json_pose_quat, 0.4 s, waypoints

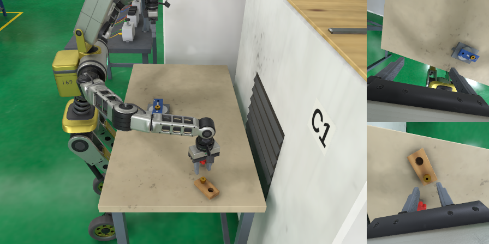R 474 -540 935, 0 0 -100, -97 -25 0, 42. L 349 250 1206, 0 0 -100, 0 -100 0, 110. Base. Camera 244 -1372 1820, 14 78 -60, 99 -16 2
{"right": {"position": [0.474, -0.540, 0.935], "rotation": [0.001, -0.790, 0.613, 0.000], "gripper": 0.042}, "left": {"position": [0.349, 0.250, 1.206], "rotation": [0.000, 1.000, 0.001, 0.000], "gripper": 0.110}, "base": [0.000, 0.000, 0.000]}

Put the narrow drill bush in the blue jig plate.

{"right": {"position": [0.478, -0.551, 0.922], "rotation": [0.000, -0.790, 0.613, -0.001]}}
